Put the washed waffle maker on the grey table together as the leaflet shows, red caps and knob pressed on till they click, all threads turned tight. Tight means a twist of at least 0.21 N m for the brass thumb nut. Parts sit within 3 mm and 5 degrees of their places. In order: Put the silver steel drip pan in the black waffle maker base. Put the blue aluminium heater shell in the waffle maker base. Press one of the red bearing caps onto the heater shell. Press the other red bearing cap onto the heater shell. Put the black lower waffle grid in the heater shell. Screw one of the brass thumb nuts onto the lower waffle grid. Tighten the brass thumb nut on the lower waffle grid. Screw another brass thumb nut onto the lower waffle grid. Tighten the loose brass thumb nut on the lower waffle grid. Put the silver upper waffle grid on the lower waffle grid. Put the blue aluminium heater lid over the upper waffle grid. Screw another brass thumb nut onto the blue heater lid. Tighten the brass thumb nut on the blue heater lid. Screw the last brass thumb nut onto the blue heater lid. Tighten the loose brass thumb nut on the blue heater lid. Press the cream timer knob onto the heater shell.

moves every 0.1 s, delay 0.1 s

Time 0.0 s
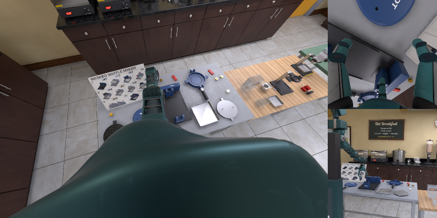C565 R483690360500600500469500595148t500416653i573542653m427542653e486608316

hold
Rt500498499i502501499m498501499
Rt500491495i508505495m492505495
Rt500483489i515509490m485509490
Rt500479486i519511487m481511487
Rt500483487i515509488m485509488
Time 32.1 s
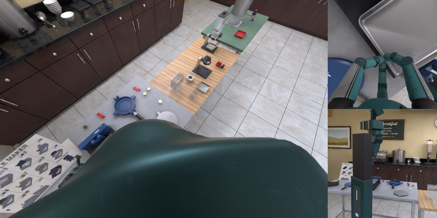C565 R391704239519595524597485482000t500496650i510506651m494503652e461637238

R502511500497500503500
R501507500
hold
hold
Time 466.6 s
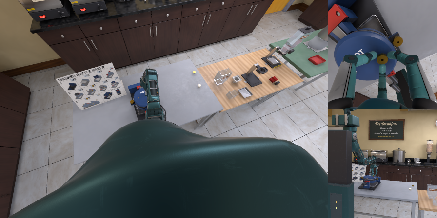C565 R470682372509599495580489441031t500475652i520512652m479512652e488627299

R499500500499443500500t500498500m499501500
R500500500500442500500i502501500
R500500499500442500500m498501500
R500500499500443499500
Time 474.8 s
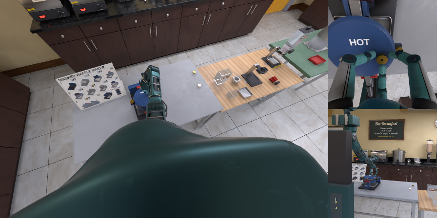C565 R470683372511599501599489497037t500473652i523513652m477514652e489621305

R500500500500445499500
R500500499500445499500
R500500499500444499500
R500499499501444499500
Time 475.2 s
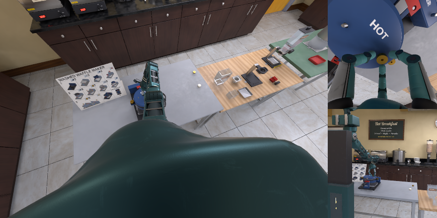C565 R471683372508599509570488570037t500473652i523513653m477514652e487611314

R500499500501444499500
R500499500500444499500
R500499500500444499500
R500499500500444499500
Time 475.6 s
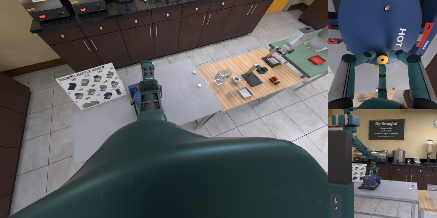C565 R471683372499599514496486599037t500473652i523513653m477514652e482600321

R500500499500444499500
R500500500499445499500
R500501500499445498500
R500500501500444498500
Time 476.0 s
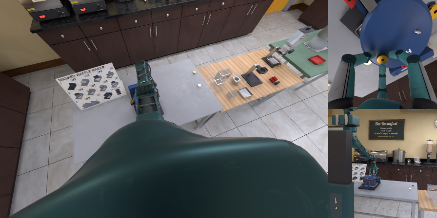C565 R471682372490599509425487565037t500473652i523513653m477514652e479606316

R500501500500444498500
R500501500500444499500
R499501500500444499500
R500500500501448499500
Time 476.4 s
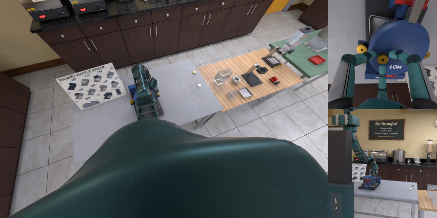C565 R471683372489599499401489489037t500473652i523513653m477514652e478617308

R500500500501467499500
hold
R500500500500498500500
hold
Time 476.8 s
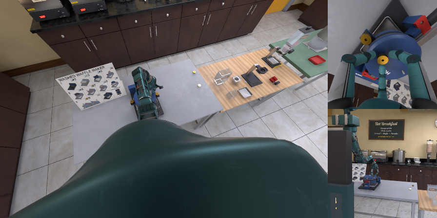C565 R471683372492600495418490443037t500473652i523513653m477514652e480623302

hold
Rt500502500i497499500m502499500
R500500499t500504500i496497500m504498500
hold
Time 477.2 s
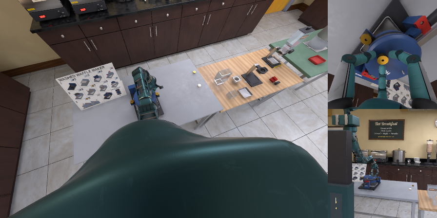C565 R471683372492599495418490443036t500474652i522513653m477513652e480623302

Rt500504501i495497500m504498500
Rt500504501i495497500m504498500
R500500500500504500500t500504500m504498500
R500500500500522501500t500506500i499500500m501500500
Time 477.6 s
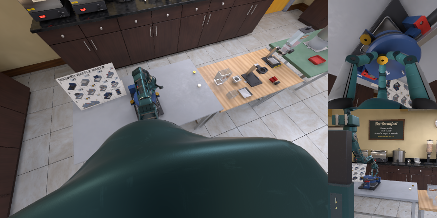C565 R471683372492599494418490444026t500479653i518510653m481511653e480623302

R500500500500541501500t500506498i492496497m507496497
R500500500500551501500t500517492i478488487m521488488
R499500499500553501500t500526484i466480474m533481476
R500500499500553501500t500529481i463479469m535480472
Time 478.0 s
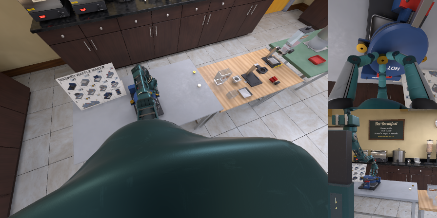C565 R470683372488599501401488499021t500481652i516509653m483510652e478617307

R499499500500553501500i464479470
R499499500500553501500t500528483
R499499500500553502500
R499499500500553502500
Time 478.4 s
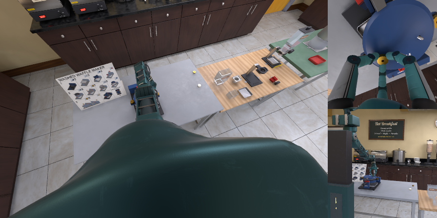C565 R470683372492599510428487569020t500482651i516509652m483510652e478607316

R499499500500553501500
R500499501500554501500
R500499501500553501500
R500499501500553501500
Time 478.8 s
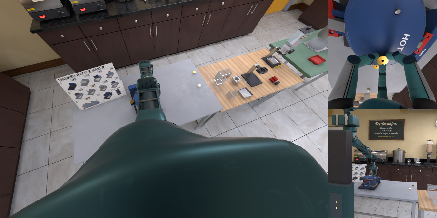C565 R470683371500599513498487599020t500482652i516509652m483510652e481598321

R500499501500552501500
R500499501500546501500
R501499501500538501500
R501499501500535501500
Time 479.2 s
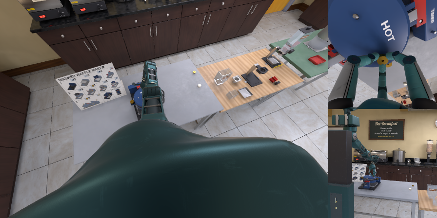C565 R470683371508599510563488577020t500482652i516509652m483510652e486608316

R501498501500535501500
R501498501500535501500
R501499501500534501500
R501498500501534500500
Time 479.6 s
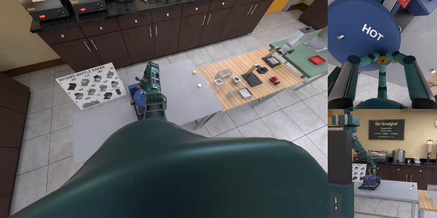C565 R470683371510599504592489537020t500482652i516509652m483510652e488615311

R501498500501535500500
R501499500500535500500m535481473
R501499500500535500500t500527483i464480470m535481472
R501498500501535500500i464480470m535481472
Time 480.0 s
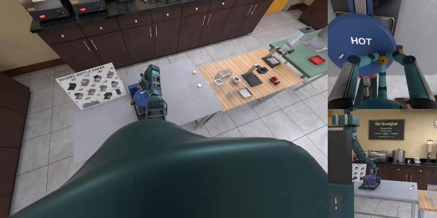C565 R470683372510599499599490489020t500482652i516509652m483510652e490621305

R501498500501534500500i464480470m535481472
R501499500501526500500m535481472
R501499500500518500500t500528483i464480471m535481473
R500500498500513500500i468483475m537480472
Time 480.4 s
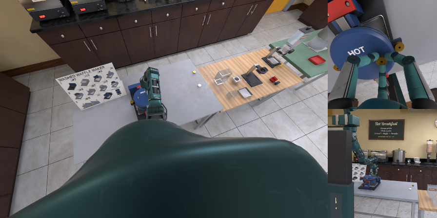C565 R470683372508600496586491450020t500482651i513507651m481511652e489625300

R499500498500512500500i469483475m538480471
R499500497500512499500i470484476m538479471
R498500498500512499500i470484476m538479471
R499500499500508499500i470484476m538479470
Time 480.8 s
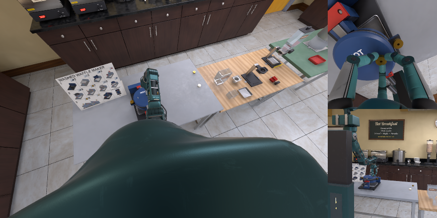C565 R470683372508600494577491436020t500481652i513507651m481511652e489627299

Ri468483475m538479470
R499500499500501500500i468483474
Ri467483474
R499499499500502500500i467483474
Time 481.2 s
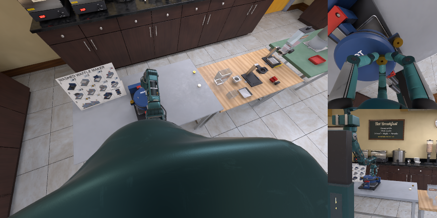C565 R470683372507600494574490433020t500482651i514508651m482510652e488627298

R499499499499506500500i467483474
R499499499499512500500i467483474
R499500499500515500500i467483474
R500500499500515500500i467483475
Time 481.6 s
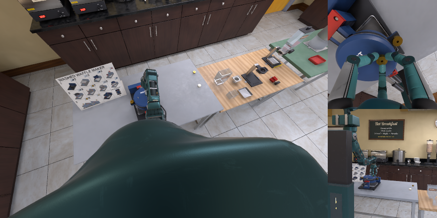C565 R470683372507600493566490426020t500481651i514508651m482511652e488627298

R499500499500515500500i468484475m537479470
R498500499500515499500i470485477
R498500499500515500500i470486478
R497500499500515500500i471486478m538477470
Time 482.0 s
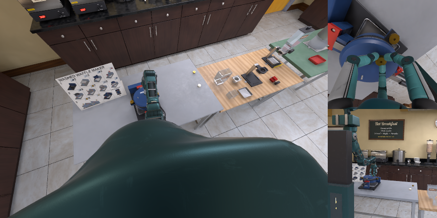C565 R471683372505600492550490414019t500482651i511507650m481511653e487628297

R497500499500510500500t499528483i471487478m538477469
Rt499528483i472487478m538477469
Rt499529483i472487479m538477469
Rt499529483i472488479m538477469
Rt499529483i472488480m538476469
Rt499529483i472488480m538476469
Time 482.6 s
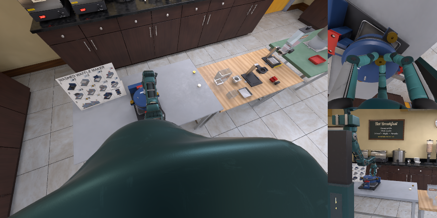C565 R471683372504600492541491409019t500481652i511506650m480511653e487629296

Rt499529483i473488480m537476468
R497501500t499529483i473489481m537475468
Rt499529483i475490482m538475468
Rt499529483i476490483m538475468
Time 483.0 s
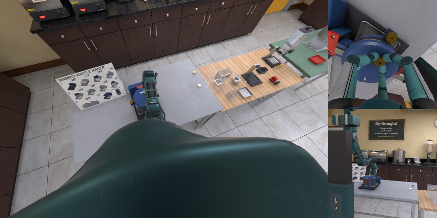C565 R471683372504600492540491409018t500481651i509505649m480512653e486629296

Rt499528484i476491484m538474468
R498500500500500500500t498528483i477491484m538474468
Rt498528483i477491484m538474467
Rt498529483i477492485m538474467
Rt498528483i478492485m538474467
Rt498525486i481493488m534477473
